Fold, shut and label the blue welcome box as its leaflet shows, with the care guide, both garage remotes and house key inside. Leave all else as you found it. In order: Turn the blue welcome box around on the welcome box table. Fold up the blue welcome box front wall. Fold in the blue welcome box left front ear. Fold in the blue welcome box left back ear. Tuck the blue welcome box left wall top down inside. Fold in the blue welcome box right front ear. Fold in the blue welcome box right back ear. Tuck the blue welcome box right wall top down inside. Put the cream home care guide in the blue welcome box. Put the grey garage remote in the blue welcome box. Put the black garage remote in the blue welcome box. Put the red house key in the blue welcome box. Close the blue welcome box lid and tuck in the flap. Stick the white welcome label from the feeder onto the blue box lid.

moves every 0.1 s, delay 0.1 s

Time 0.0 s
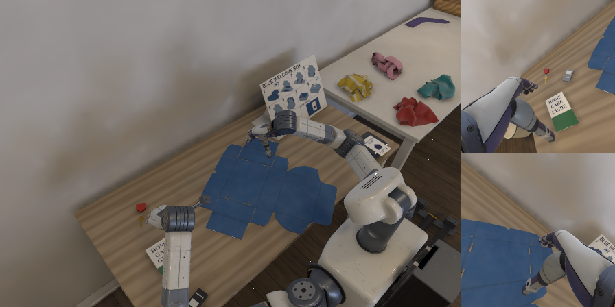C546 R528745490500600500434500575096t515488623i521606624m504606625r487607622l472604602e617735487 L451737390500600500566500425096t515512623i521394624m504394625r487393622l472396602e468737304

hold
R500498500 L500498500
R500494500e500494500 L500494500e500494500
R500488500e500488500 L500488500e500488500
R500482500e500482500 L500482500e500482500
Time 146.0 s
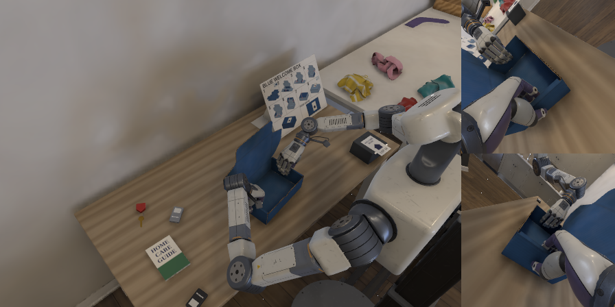C546 R562781488483597481437474427004t515536623i517555625m504556624r488557621l472559610e658715502 L522785444490599494424488436003t518467624i525448625m504450623r488452621l472449609e511741354

R498497502495501504500
hold
hold
hold
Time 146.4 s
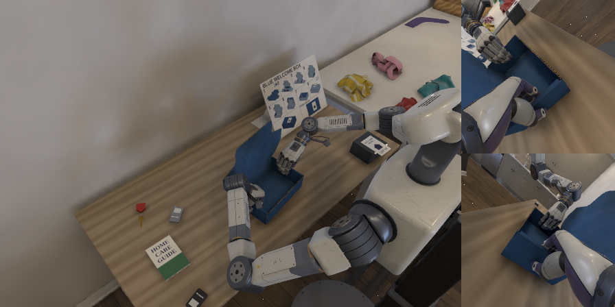C546 R562780488481595477438470428004t515536623i517555625m504556625r488557621l472560610e658717502 L522785444490599494424488436003t518467624i525448625m504450623r488452621l472449609e511741354

R499498502497501503500
R499497502495501505500t503524490m500493496r500498499
hold
hold
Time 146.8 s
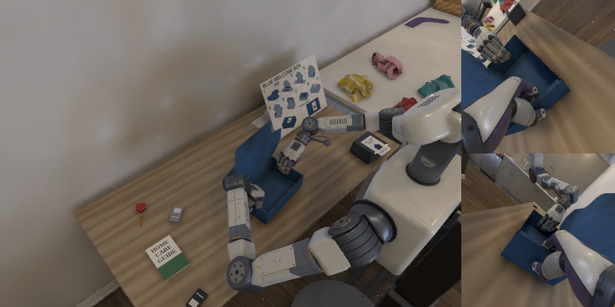C546 R562780488478594474439466428004t515536623i517555625m503556624r488557621l472560610e659718501 L522785444490599494424489436003t518467624i525448625m504450623r488452621l472449609e511741354

hold
R498501501503502498500e500493503
R497504500507502494500
R497505500509502493500
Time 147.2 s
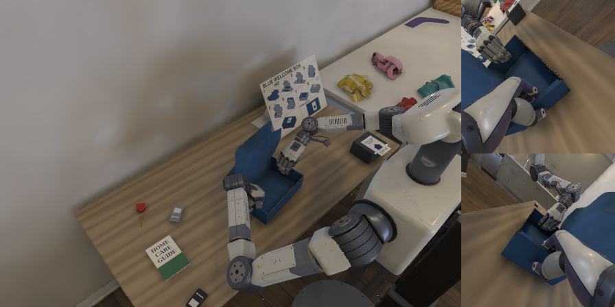C546 R562780488482596479438473427004t515536623i517555625m503556624r488557620l472559610e658715503 L522785444490599494424488436003t518467624i525448625m504450623r488452621l472449609e511741354

R497506500510501492500
R497505499510501492500
R497504499509501492500t503523491i503482492m501493496l500496499
R497504499509501492500
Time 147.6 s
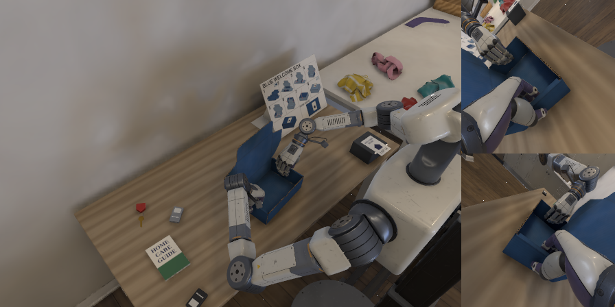C546 R562782488494600493435490425004t515536623i517554624m503555624r488556620l472556609e654711504 L522785444490599494424488436003t518467624i525448625m504450623r488452621l472449609e511741354

R497504499509500492500
R497504499509500492500t502525490i502484493l499498500e486486504
R497505499509500492500
R497506499508500493500t501526489i502484493l501499500
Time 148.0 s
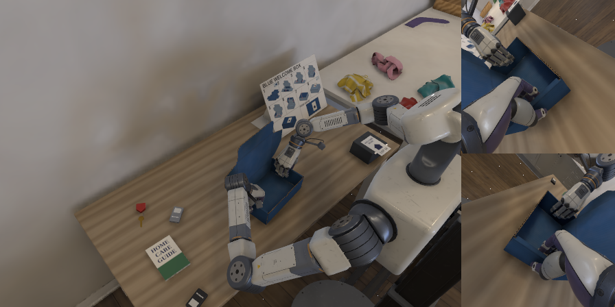C546 R562783488505600506435508425004t515535624i517553624m504554623r488556620l471554609e649705506 L522785444490599494424488436003t518467624i525448625m504450623r488452621l472449609e511742354

R498507500507500493500i503483492l502499500
R498509501506500494500
R498510501505500495500
R500510501i500488495
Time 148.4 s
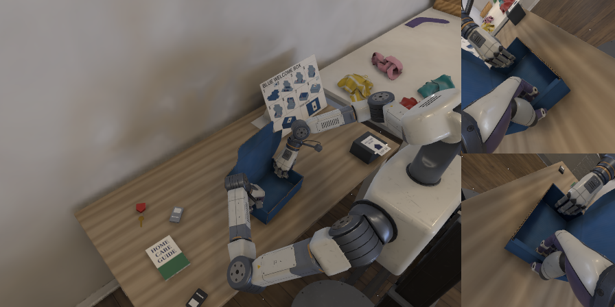C546 R561784488512598515435519426004t517534624i521552624m504553622r488556620l473553609e644703506 L522785444490599494424488436003t518467624i525448625m504450623r488452621l472449609e511742354

Rt500528488i499491496
hold
hold
hold
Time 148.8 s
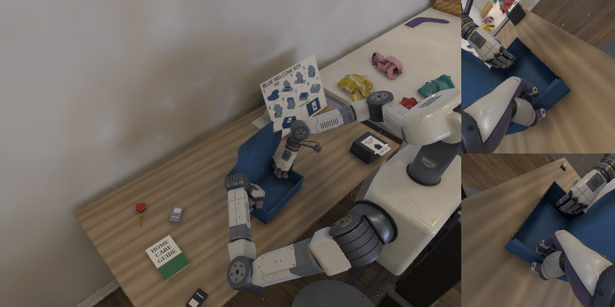C546 R561784488513598516436520426004t517534624i521553624m504553622r488556620l473553609e643703506 L522785444490599494424488436003t518467624i525448625m504450623r488452621l472449609e511742354

R501512500501500498500
R500513500502500497500
R501513500502500497500t502529486i499486494m500497499
R501513501
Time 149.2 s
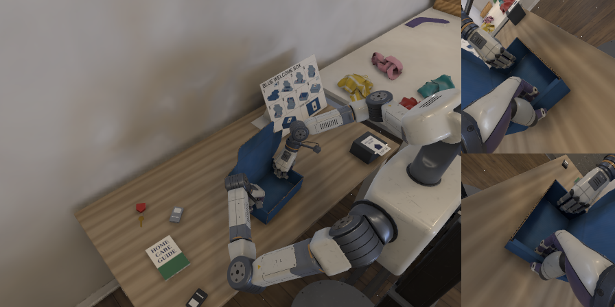C546 R561784488515597518436523427004t517534624i522552624m504553622r488556620l473553609e642702506 L522785444490599494424488436003t518467624i525448625m504450623r488452621l472449609e511742355

hold
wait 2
R502507500 L499507497
R503502499 L499503497498501499500
R506500496499502499500 L499501497498504499500
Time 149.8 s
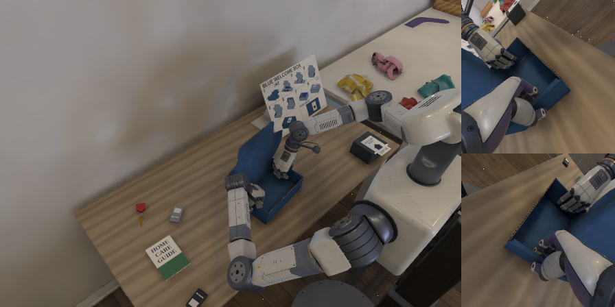C546 R561784488515597518436524427004t518534623i524553624m504554623r488556620l473553609e642702506 L522785444490599494424488436003t518467624i525448625m504450623r488452621l472449609e511742354

R510500491500505499500 L498501497499506500500
R513500487500508499500 L499501497499508500500
R513500487500509499500e510495502 L499501498499509500500i494517492r500502499
R509501492e508494502 L498501499499507500500
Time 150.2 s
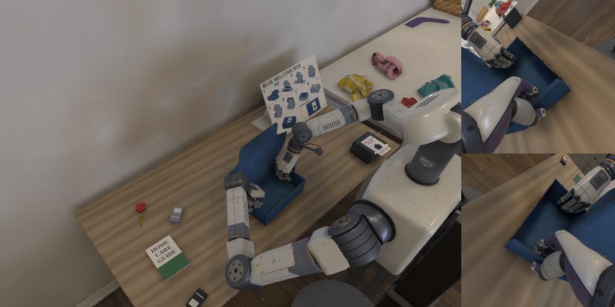C546 R565784484517597516430524433004t518534623i524553624m504554623r488556620l473553609e647701507 L522785443490599493418488443003t519466624i525447625m504449624r488451621l472449609e510741356

R504501497500502500500t501528488m501495498
L499501499
hold
hold
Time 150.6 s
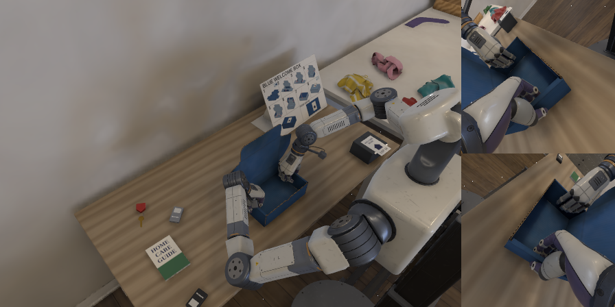C546 R566783482517597515427523436004t518535623i524554625m505555623r488556620l473553609e648700507 L522785444490599494416488447003t520467624i527447625m504450623r488452621l472449609e510740356

Lt498476490i493511495
Lt499491499i495494501m500492502r499496501l500499500
Lt499525503i497465501m499460503r497473505l495487503
Lt499554494i501436490m499433493r497445499l491463500
R500501500 Lt498567483i499435482m500434484r499432487l495440486
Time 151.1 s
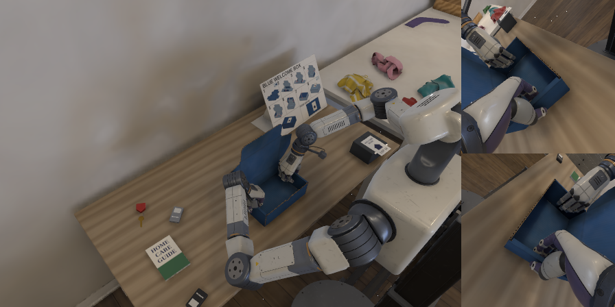C546 R566784482517597515427523436004t518535624i524554625m505555623r488556620l473553609e648700507 L522785443489599493416487447015t519468625i523437627m504438626r487445623l471446610e510740356

Lt497545483i497458482m501460484r501446481l499443475
Lt496523485r503471484l505464477
Lt498508492i499494495m500493495l503487488
Lr501495496l504495495
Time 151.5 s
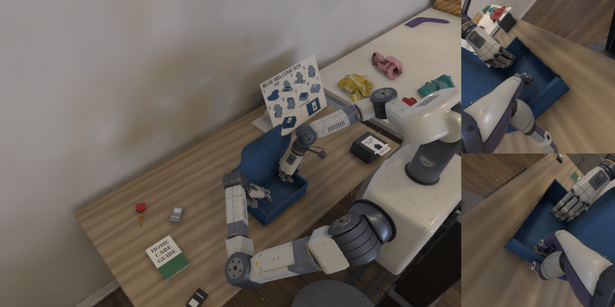C546 R567784482517597515427523436004t518535624i524554625m505555623r488556620l473553609e648700507 L522785443489599493416487447096t515534609i521372609m504373611r487373607l467380589e510740356

Rt500515495i498492497m500497499 L499489498501497499500l501496495
Rt500501500i500499500m500499500 L498467493501493498500r500498499l501497496
Rt500498500i500502500m500502500r500502500l500502500 L494453486502490498500
Rt500497500i501504500m500505500r500505500l500505500 L489451480502489498500
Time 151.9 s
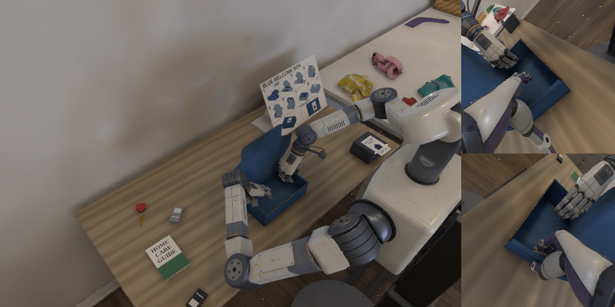C546 R566784482517597515427523435007t518533624i524554625m505555623r488556620l473553609e648700507 L521776442491599494419490442096t515536606i521371607m504369608r487369604l469375584e508738352

R502490500499500501500t499491500i501514501m500508500r500509501l499514500 L481462472502490497500
R504470499496500504500t498477499i500525500m500519501r500522502l499523501 L471479465503493496500
R507455501494502508500t498470500i499529501m500531502r500530502l499533500 L464493460503495496500
R512454504493505511500t498476500i498527500m500526502l500526499 L462500458503496497500
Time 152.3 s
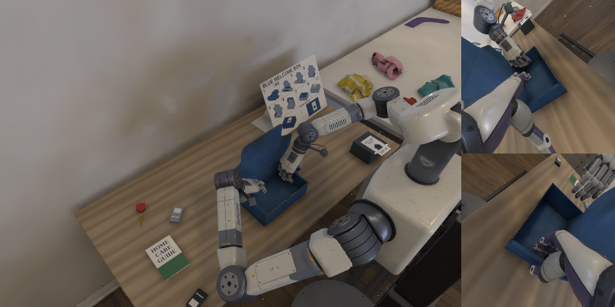C546 R567776482514598512426518435038t517518624i525573626m504569624r488572622l472572610e655697508 L512763429496600497427496432096t515536606i521371607m504369608r487369604l469375583e504732336

R517464508493509511500i497516500m500518501r500515500l501517497e547487500 L462503458502496497500
R520478513494513511500t499496500m500509500r499508499l501507497 L463505458502496497500
R520489516495516510500 L464508458501496498500
R520496516496517510500 L465510457501495499500
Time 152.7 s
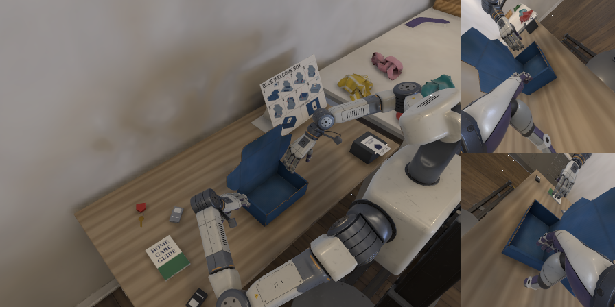C546 R574763486498600503416500446079t515500624i522594626m504593626r488593622l473593608e674693507 L496764412501600501431501428096t515536606i521371607m504369608r487369604l469375583e505725319

R520498516496517509500r500501500 L467512456501495499500
R521499516496517509500 L468514455500494499500
R520499516497517509500 L469515455500494500500
R520500516497517509500 L470516456500494500500
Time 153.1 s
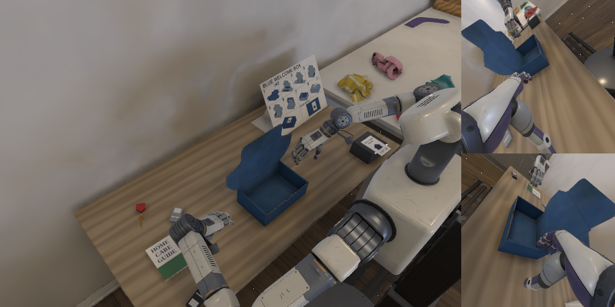C546 R582762492485599499406486469080t515500624i522594626m504594626r487595621l473592608e691693501 L482769393502600503437503422096t515536606i521371607m504369608r487369604l469375583e508718307

R520500516497517509500 L471517456499494500500
R520500516497517509500 L471518455499494500500
R519500515497516509500 L471517455499494501500
R517501513497514508500 L470517455499494501500
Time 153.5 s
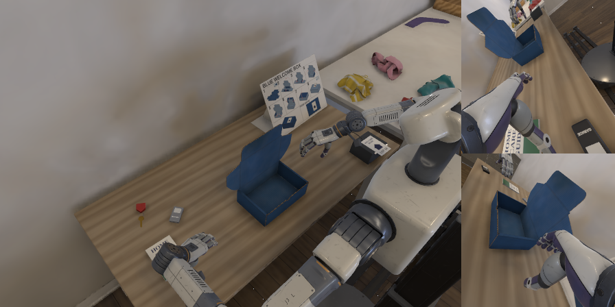C546 R590761499472596500404472493080t515500624i522594626m504594626r487595621l473592608e703691495 L470776375502600503444504417096t515536606i521371607m504369608r487369604l469375583e510714300

R512500510498510506500 L477514465500495500500
R506500505 L489508483
hold
hold
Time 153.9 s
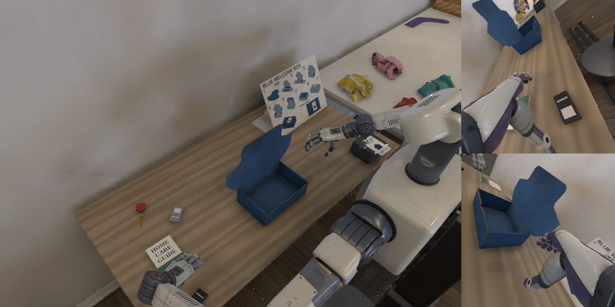C546 R594761502465594502406465505080t515500624i522594626m504594626r487595621l473592608e707690492 L462781363502600504449504414096t515536606i521371607m504369608r487369605l469375583e511714300

R500501500
B500501499
B500507491
B500518476
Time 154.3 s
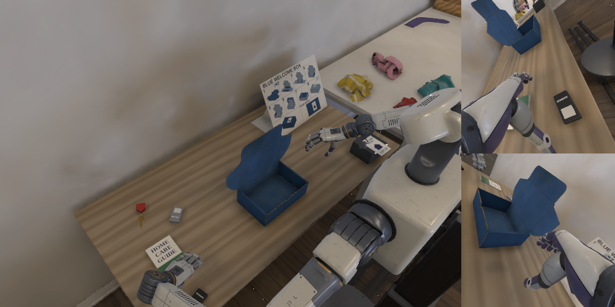C546 R594761502465594502406465505080t515500624i522594626m504594626r487595621l473592608e707690491 L462781364502600503449503414096t515536606i521371607m504369608r487369605l469375583e509714300

B500531459
L498501498500500500500 B499541446
B496547438
B494549435
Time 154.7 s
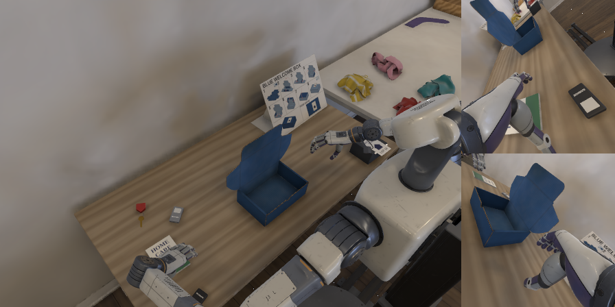C546 R600761496466594507408466517080t515500624i522594626m504594626r487595621l473592608e712690466 L451781376502600502438503422096t515536606i521371607m504369608r487369605l469375583e487714307

B493547436
B492540445
B492530457
B494518474
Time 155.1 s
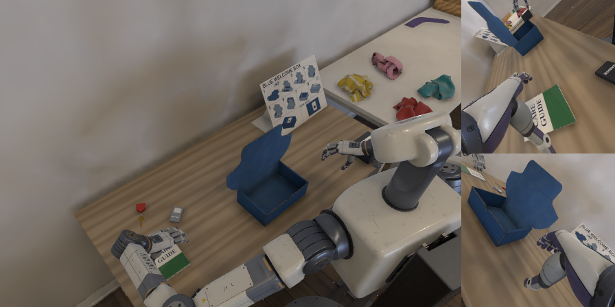C546 R609761483468594513412466534080t515500624i522594626m504594626r487595621l473592608e714690435 L441781392502600502424503435096t515536606i521371607m504369608r487369605l469375583e466714317

hold
hold
hold
hold
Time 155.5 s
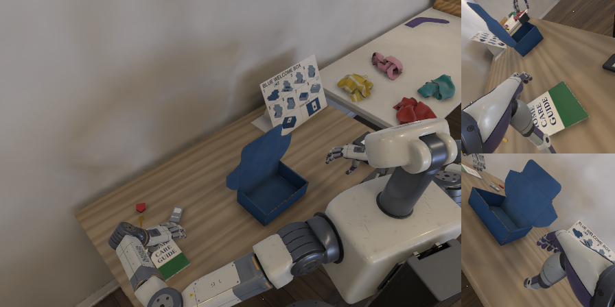C546 R611761480468594514413465536080t515500624i522594626m504594626r487595621l473592608e714690433 L441780395502600502422503437096t515536606i521371607m504369608r487369605l469375583e464714319

L499501499
hold
hold
hold
